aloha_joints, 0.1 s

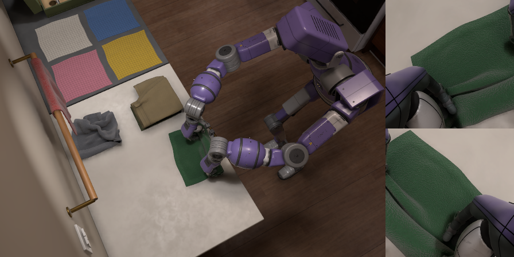R joints 102 16 -68 58 63 -89 39, 603 -75 838, -52 3 -85, 85 -1 -52, 25, tips 15 27 125, 22 66 126, 4 68 126, -14 70 123. L joints 101 17 -66 59 62 -90 38, 602 82 839, -52 -3 -85, -85 0 52, 23, tips 15 -27 124, 21 -64 126, 4 -65 125, -13 -68 122. Torso joints 376. Base. Camera 960 571 2415, -20 -39 -90, -89 46 0
[1.762, 0.290, -1.159, 1.029, 1.090, -1.564, 0.669, 0.24, 0.015, -0.027, 0.124, 0.021, -0.064, 0.126, 0.004, -0.065, 0.125, -0.013, -0.068, 0.122, 1.773, 0.273, -1.180, 1.013, 1.100, -1.554, 0.682, 0.26, 0.015, 0.027, 0.125, 0.022, 0.066, 0.126, 0.004, 0.068, 0.126, -0.014, 0.070, 0.123, 0.376, 0.000, 0.000, 0.000]

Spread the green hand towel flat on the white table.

[1.738, 0.385, -1.199, 1.235, 1.022, -1.465, 0.786, 0.53, 0.015, -0.015, 0.124, 0.021, -0.084, 0.124, 0.004, -0.081, 0.125, -0.011, -0.082, 0.120, 1.751, 0.368, -1.218, 1.225, 1.027, -1.459, 0.799, 0.49, 0.015, 0.015, 0.124, 0.021, 0.077, 0.125, 0.004, 0.078, 0.126, -0.013, 0.077, 0.122, 0.376, 0.000, 0.000, 0.000]
